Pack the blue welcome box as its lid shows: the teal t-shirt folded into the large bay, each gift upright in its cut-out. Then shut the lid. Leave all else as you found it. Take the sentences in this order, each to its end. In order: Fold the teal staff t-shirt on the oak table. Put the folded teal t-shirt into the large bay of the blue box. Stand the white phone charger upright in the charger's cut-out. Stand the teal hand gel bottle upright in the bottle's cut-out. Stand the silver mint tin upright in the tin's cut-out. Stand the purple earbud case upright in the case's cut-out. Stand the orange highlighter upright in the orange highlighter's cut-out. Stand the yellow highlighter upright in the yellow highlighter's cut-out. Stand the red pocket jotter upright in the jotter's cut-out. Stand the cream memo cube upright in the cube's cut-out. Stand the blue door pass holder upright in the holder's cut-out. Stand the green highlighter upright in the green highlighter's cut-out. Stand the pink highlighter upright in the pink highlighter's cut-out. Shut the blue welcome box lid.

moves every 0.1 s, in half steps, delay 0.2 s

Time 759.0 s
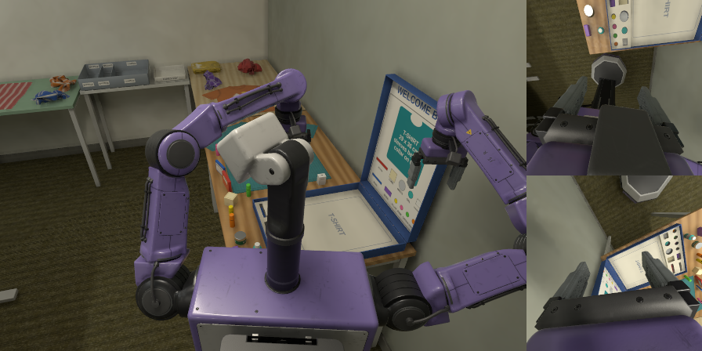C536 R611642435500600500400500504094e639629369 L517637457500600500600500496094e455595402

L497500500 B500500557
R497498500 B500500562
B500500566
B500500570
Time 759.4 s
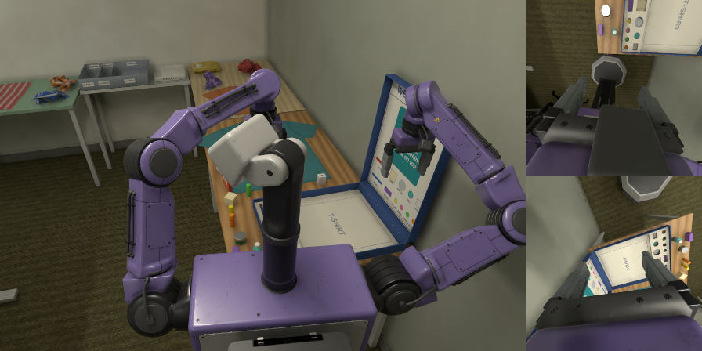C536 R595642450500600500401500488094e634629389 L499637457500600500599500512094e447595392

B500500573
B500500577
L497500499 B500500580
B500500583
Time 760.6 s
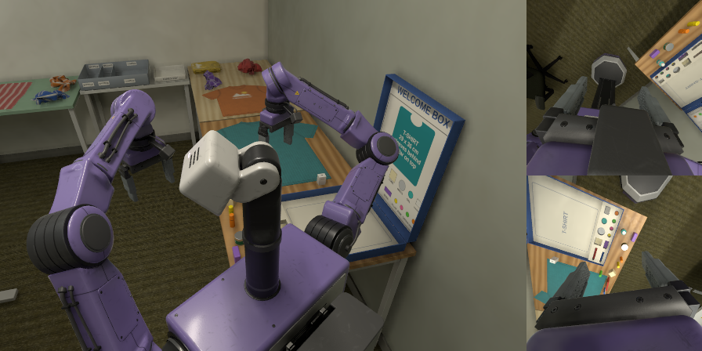C536 R505642480500600500433500426094e575629459 L428638422500600500567500574094e431595338

B500500589
B500500588
B500500585
B500500582
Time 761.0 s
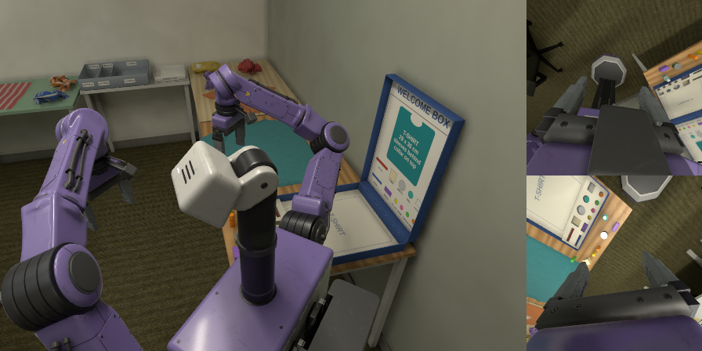C536 R475642475500600500451500413094e552629469 L413638401500600500549500587094e434595323

B500500579
B500500576
B500500573
B500500569
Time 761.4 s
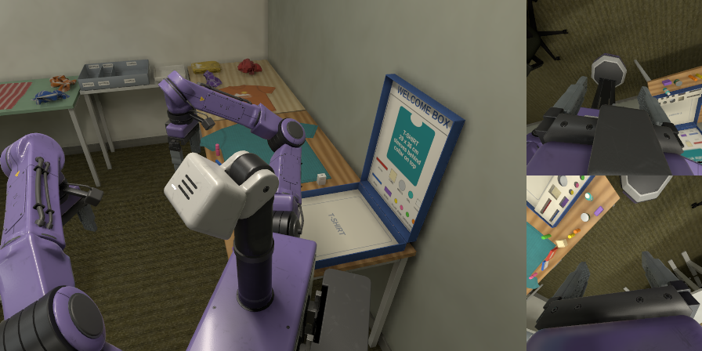C536 R443642461500600500476500403094e514629476 L402638374500600500524500597094e444595302

B500500565
R501498501 B500500560
L501498501 B500500555
B500500549
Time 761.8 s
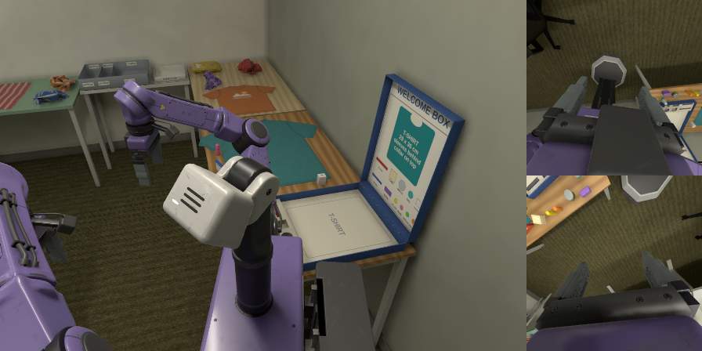C536 R422642446500600500495500400094e489629474 L398638353500600500505500600094e453595290

B500500544
R501500502 B500500539
B500500533
B500500527
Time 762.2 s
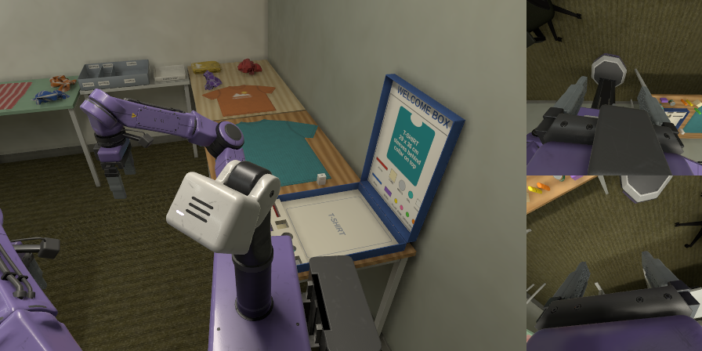C536 R410641434500600500508500400094e473629470 L398637338500600500492500600094e461595283

L501500502 B500500521
B500500515
R502500503 L499500503 B500500508
hold
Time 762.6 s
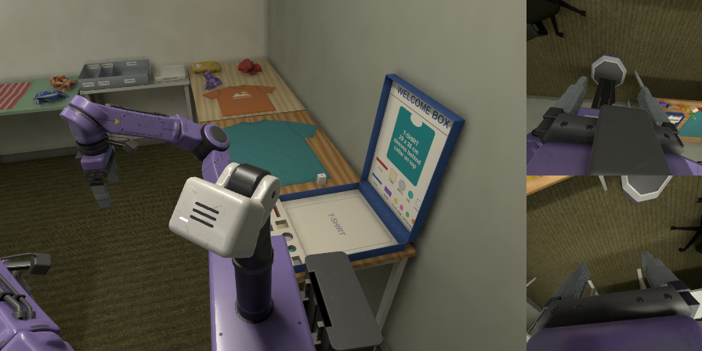C536 R404641427500600500514500401094e465629467 L399637331500600500486500599094e465595280

hold
hold
hold
R501500497
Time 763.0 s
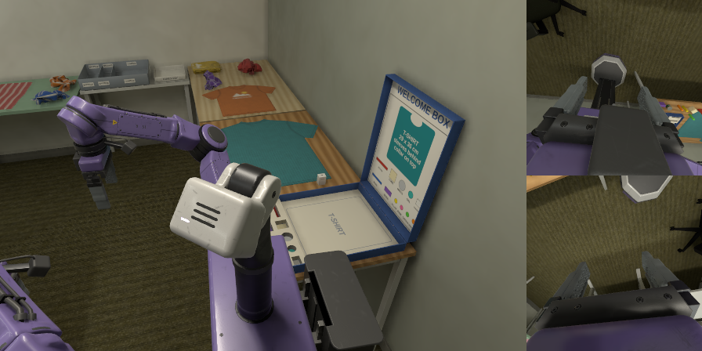C536 R404642427500600500515500401094e464629467 L399637331500600500485500599094e465595280

hold
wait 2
E496501
E476505
E444512
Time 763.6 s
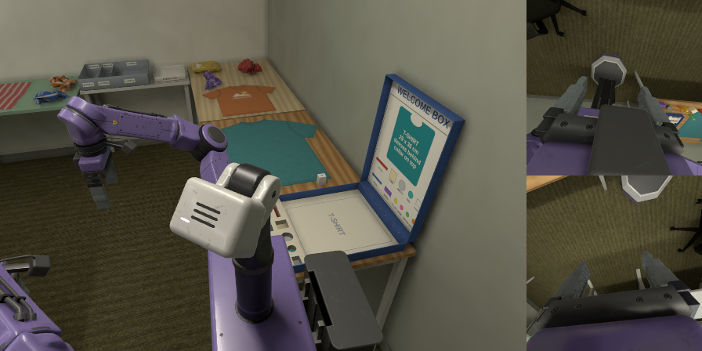C536 R404642427500600500515500401094e464629467 L399637331500600500485500599094e465595280

E408519
E380524
E366527
E369526
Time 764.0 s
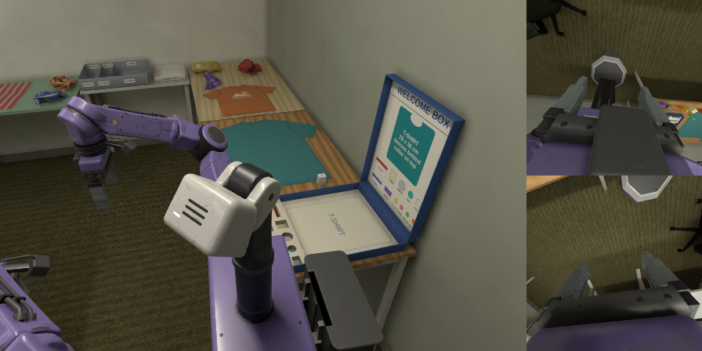C536 R404642427500600500515500401094e464629467 L399637331500600500485500599094e465595280

E387522
E420516
hold
hold
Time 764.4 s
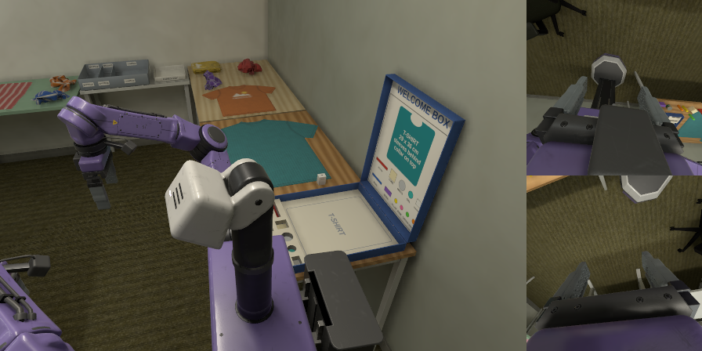C536 R404642427500600500515500401094e464629467 L399637331500600500485500599094e465595280

hold
hold
hold
hold
hold
